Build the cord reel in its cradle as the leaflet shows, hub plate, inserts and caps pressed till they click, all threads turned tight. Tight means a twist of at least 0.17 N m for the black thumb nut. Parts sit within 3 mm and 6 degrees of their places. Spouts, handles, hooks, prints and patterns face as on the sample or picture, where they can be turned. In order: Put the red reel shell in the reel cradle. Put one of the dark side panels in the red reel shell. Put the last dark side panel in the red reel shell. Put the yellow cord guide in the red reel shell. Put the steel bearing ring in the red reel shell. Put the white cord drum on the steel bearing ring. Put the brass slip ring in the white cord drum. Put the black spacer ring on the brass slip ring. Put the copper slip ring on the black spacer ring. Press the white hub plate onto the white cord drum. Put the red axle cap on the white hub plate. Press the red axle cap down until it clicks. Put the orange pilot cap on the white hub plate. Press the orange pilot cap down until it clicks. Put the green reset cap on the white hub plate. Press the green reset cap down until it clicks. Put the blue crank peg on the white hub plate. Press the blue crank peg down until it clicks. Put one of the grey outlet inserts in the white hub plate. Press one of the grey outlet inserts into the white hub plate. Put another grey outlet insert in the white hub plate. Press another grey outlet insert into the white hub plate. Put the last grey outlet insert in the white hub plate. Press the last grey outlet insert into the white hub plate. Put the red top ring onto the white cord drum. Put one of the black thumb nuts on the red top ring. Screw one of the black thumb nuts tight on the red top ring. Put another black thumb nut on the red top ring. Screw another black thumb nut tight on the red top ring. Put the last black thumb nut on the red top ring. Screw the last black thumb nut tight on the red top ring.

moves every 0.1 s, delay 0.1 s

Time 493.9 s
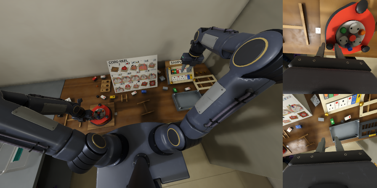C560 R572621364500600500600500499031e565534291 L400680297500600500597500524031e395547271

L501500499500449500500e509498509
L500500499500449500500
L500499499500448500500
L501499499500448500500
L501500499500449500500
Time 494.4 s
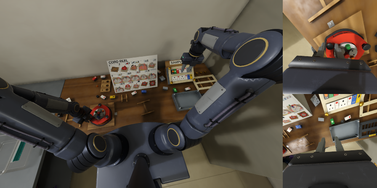C560 R572620364500600500600500499031e566534291 L401680297500600500533500594031e401545276

L500500499500448500500
L500499499501449500500
L500499499501448500500
L500500499500449500500
L500500500500450499500
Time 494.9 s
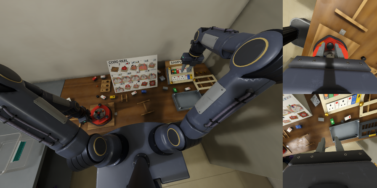C560 R572621364500600500600500499031e565534290 L401680297500600500439500579031e407544282

L500500500500453500500
L500499499500470500500e503500503
L501499499500489500500
hold
L500500499500501500480
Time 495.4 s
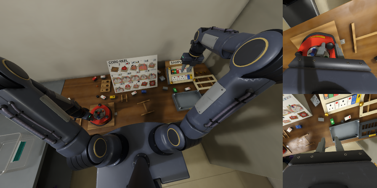C560 R572621364500600500600500499031e565534290 L401680297500600500403500526031e410545284

hold
hold
hold
hold
hold
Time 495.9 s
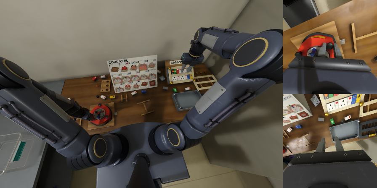C560 R572621364500600500600500499031e565534290 L401680297500600500404500527024e410545284

L500500499500503500500
L500500499500521500500
L500500499500541500500
L500500499500550500500
L500500499500552500500
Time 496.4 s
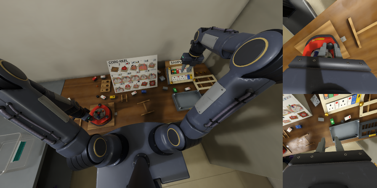C560 R572621364500600500600500499031e565534290 L400680297500600500417500556023e408545283

L500500499500551500500
L500500499500552500500
L500500499500552500500e487502489
L500500499500552500500
L500500499501552500500
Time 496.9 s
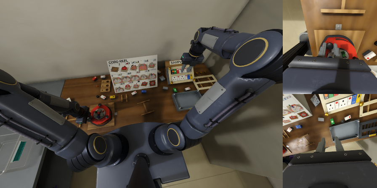C560 R572621364500600500600500499031e565534290 L401680297500600500500500600023e403545278

L500500499500551500500
L500500499500551500500
L500500500501552500500
L500500500500552500500
L500500500500551500500
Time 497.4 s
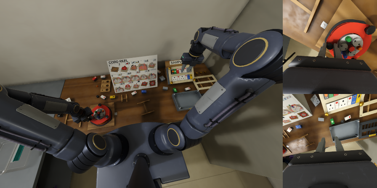C560 R572621364500600500600500499031e565534291 L401680297500600500583500555023e397547273

L500500500501551500500
L500500500501553500500
L500500500500551500500
L500500499500551500500
L501500499501552500500e490505490
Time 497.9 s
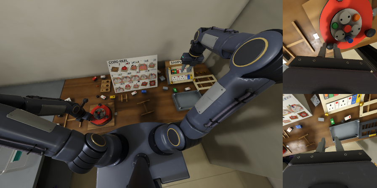C560 R572621364500600500600500499031e565534291 L400680297500600500592500462023e392549268

L501500499500552500500
L501500499500552500500
L501500499500551500500
L501500499500551500500
L501500499500553500500
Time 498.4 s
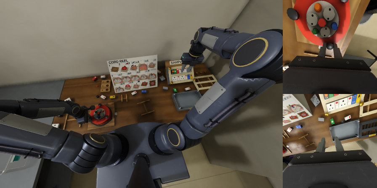C560 R572621364500600500600500499031e566534291 L401680297500600500521500402023e388551264

L501500499500552500500
L501500499500553500500e492506492
L501500499500551500500
L500500499500547500500
L500500499500530500500
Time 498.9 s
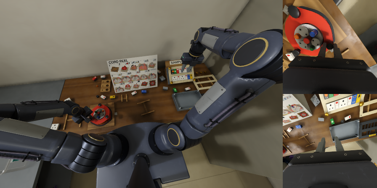C560 R572620364500600500600500499031e566534291 L401680297500600500429500429023e385554260

hold
hold
L500499499500500500500
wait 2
L500499499500500500510
L500499499500500500508
hold
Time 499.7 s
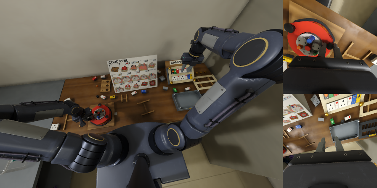C560 R572620364500600500600500499031e566534290 L401680297500600500413500451023e384554259

hold
L501500499500496500500
L501500499500478500500
L501500499500459500500
L500499499500450500500
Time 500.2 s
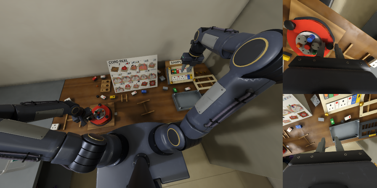C560 R572620364500600500600500499031e566534291 L401680297500600500421500439031e384554260

L500499499501448500500e504496505
L500499500501448500500
L501500499500448500500
L501500500500447500500
L500499499500448500500
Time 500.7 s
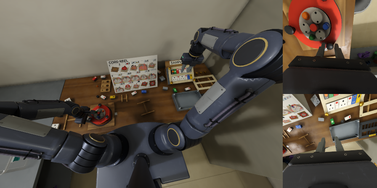C560 R572621364500600500600500499031e566534291 L401681297500600500505500400031e387552264

L500499499500448500500
L500499499500448500500
L501499500500448499500e505498505
L501500499500449499500
L500500499500449500500
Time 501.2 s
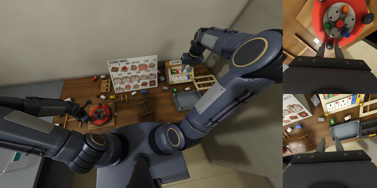C560 R572621364500600500600500499031e565534291 L401680297500600500586500449031e391550267

L500499499500448500500
L500499499500448500500
L500500499500449500500
L501500499500448500500
L501500499500448500500e508498508
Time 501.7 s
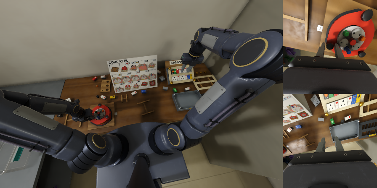C560 R572621364500600500600500499031e565534291 L400680297500600500590500543031e396547272

L501499499500448500500
L500499499500447500500
L500500499500448500500
L500500499501449500500
L500499499501449500500
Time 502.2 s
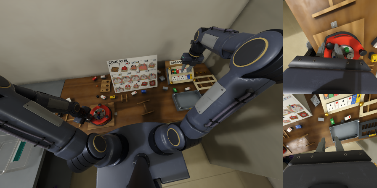C560 R572621364500600500600500499031e565534291 L401680297500600500514500599031e402546277

L500499500500449500500
L500500500500448499500
L501500499500448500500
L501499499500448500500
L500499499500452500500
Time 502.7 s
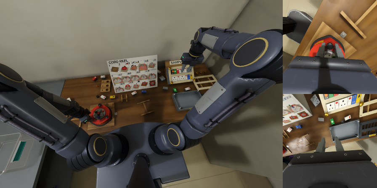C560 R572621364500600500600500499031e566534291 L401680297500600500425500567031e407545283

L500500499500471500500
L500500499
L500500499500499500500
L500499499501500500480
hold
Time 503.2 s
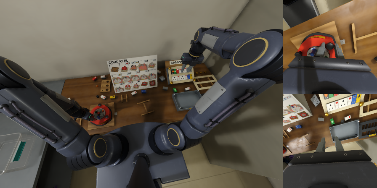C560 R572621364500600500600500499031e565534290 L400680297500600500403500526031e410545285

L500499499500501500500
L500500499
L500500499500504500500
L500500499500522500500
L500500499500541500500e491501493
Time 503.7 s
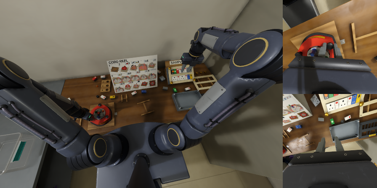C560 R572621364500600500600500499031e565534290 L400680297500600500404500529023e409545284

L500500499500551500500
L500500499500552500500
L500500499500551500500
L500500499500550500500
L500500499500551501500e489502491
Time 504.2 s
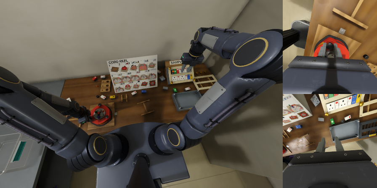C560 R572621364500600500600500499031e565534291 L401680297500600500462500593023e405545280

L500500499500552501500
L500500499500551500500
L500500499500552500500
L500500499500552500500
L500500500500552500500
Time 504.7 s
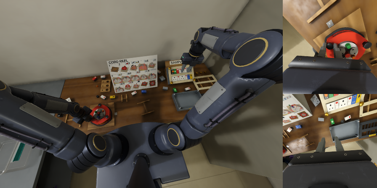C560 R572621364500600500600500499031e565534291 L401680297500600500556500583023e399546274

L500500500500552500500
L500500499500551500500
L500500499500552500500
L500500499500552500500
L500500499500551500500
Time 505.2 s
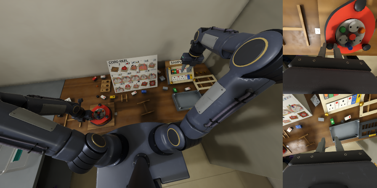C560 R572621364500600500600500499031e565534291 L401680297500600500600500500023e393548269

L500500500500551500500
L500500500500553500500
L501500499501552500500
L501500499501552500500e491505492
L501500499500551500500
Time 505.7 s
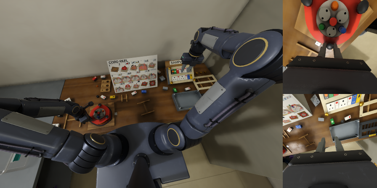C560 R572621364500600500600500499031e566534291 L400680297500600500555500417023e389551265

L501500499501552500500
L501500499501552500500
L501500499501552500500
L501500499501552500500
L501500499501553500500e493506493
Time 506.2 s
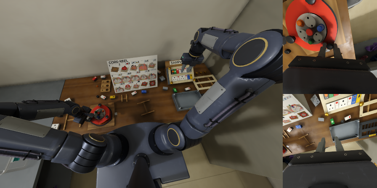C560 R572621364500600500600500499031e566534291 L401680297500600500462500407023e386553262

L501500499501548500500
L500500499501530500500
L500500499500510500500
hold
hold
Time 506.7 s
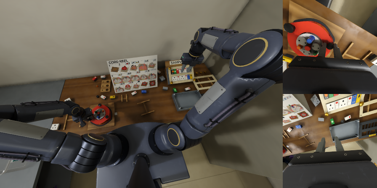C560 R572621364500600500600500499031e565534291 L401680297500600500413500451023e383555260

L500500499500500500510
L500500499500500500508
hold
hold
L501499500500496500500
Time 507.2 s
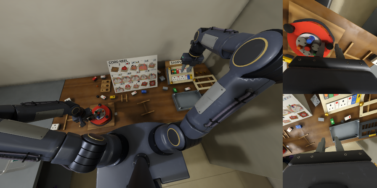C560 R572621364500600500600500499031e566534291 L400681297500600500413500451032e383555260

L501499500501478500500
L500499499501459500500
L500499499500450500500
L501500499500448500500e504498505
L500500499500447500500
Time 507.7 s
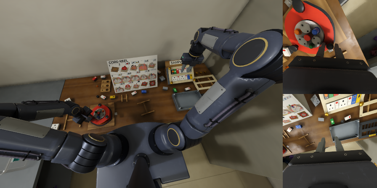C560 R572621364500600500600500499031e565534291 L401680297500600500457500410031e385553262

L500499499500448500500
L500499500500448500500
L501500499500447500500
L501500499500449500500
L500499499500448500500
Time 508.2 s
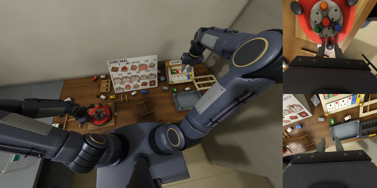C560 R572621364500600500600500499031e566534291 L401680297500600500552500414031e388551265

L500499499500448500500
L500499499501448500500
L501500499501449500500e505497506
L501500499500449499500
L500500499500448499500
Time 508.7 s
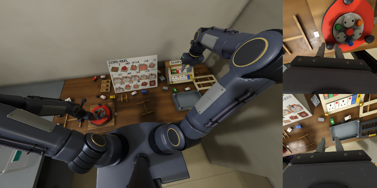C560 R572621364500600500600500499031e565534291 L401681297500600500600500496031e393549269

L500499500500449500500
L501499499500448500500
L501499499500449500500
L500500499500448500500
L500500500500448500500
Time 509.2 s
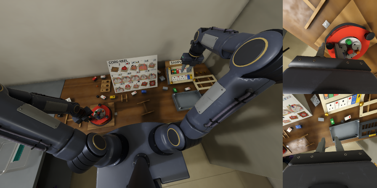C560 R572621364500600500600500499031e565534291 L401680297500600500560500580031e398547274

L500500499500448500500
L500499499500449500500
L500499499500448500500
L500499499501448500500
L501500499501448500500
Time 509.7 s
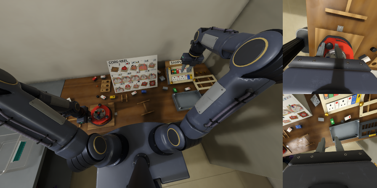C560 R572621364500600500600500499031e565534291 L400680297500600500467500594031e404545280

L501500499500448500500
L500500499500448500500e506500506
L500499499500452500500
L500499499500469500500
hold
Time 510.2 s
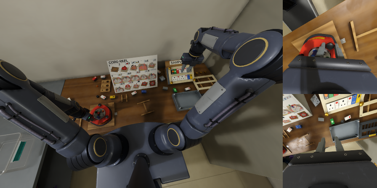C560 R572621364500600500600500499031e566534291 L401680297500600500405500530031e408545283

hold
L500500499500500500480
hold
hold
hold
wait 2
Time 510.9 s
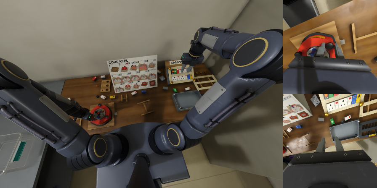C560 R572621364500600500600500499031e565534291 L400680297500600500403500526025e409545284

hold
hold
L500499499501504500500
L500499499501522500500
L500499499500542500500
L500499499500550500500
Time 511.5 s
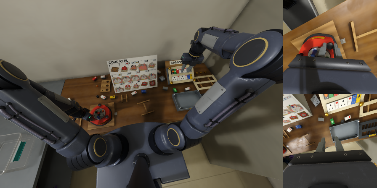C560 R572621364500600500600500499031e565534290 L400680297500600500408500540023e408545283

L500499499500552500500
L500499499500551500500
L500499499500552500500
L500499499500552500500
L500499499500552500500
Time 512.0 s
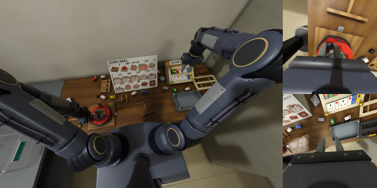C560 R572621364500600500600500499031e565534290 L401680297500600500481500598023e403545279

L500499500500552500500e487503488
L500499500500551500500
L500499499500550500500
L500499499500552500500
L500500500500552500500
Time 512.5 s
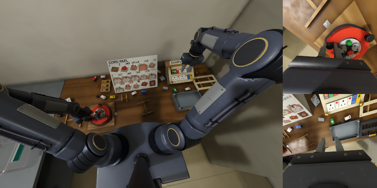C560 R572621364500600500600500499031e566534291 L401680297500600500571500571023e397547273

L500499500500552501500
L500499500500552501500
L500500500500552500500e489505490
L500500500501552500500
L501499500501552500500
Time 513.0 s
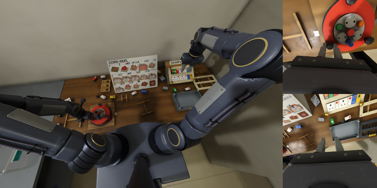C560 R572621364500600500600500499031e565534291 L400681297500600500598499480023e392549268

L501499500501552500500
L501499500501552500500
L501499500501551500500
L501499500501552500500
L501499499501552500500
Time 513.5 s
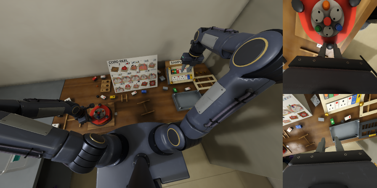C560 R572621364500600500600500499031e566534291 L400680297500600500539500408023e388552264

L501499499501551500500
L501499499501552500500e493506493
L501499499501552500500
L501499499501553500500
L501499499501549500500
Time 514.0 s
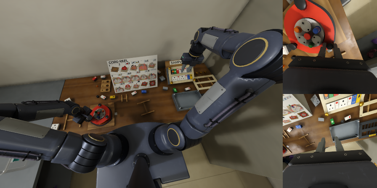C560 R572621364500600500600500499031e566534291 L401681297500600500445500417023e384554261

L501499499501530500500
L501499499501510500500
hold
hold
L500499500500499500510
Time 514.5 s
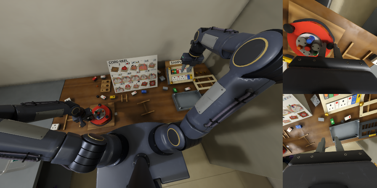C560 R572621364500600500600500499031e566534291 L401681297500600500413500451023e383555260

L500499500500500500508
hold
hold
L501500499500496500500
L501500499500478500500
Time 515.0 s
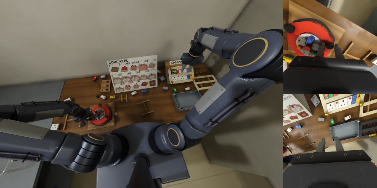C560 R572621364500600500600500499031e566534291 L401681297500600500413500451031e383555260

L500499499500459500500e502498502
L500499499500450500500
L500500499500448500500
L501500499501447500500
L501499499501449500500
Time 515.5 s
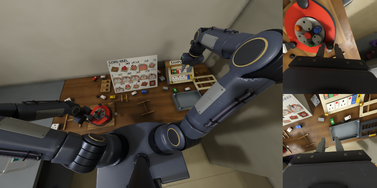C560 R572621364500600500600500499031e566534291 L401681297500600500467500406031e385554262

L500499499500448500500
L500499499500448500500
L500499500500449500500e505497505
L501499499500448499500
L500500499500448500500
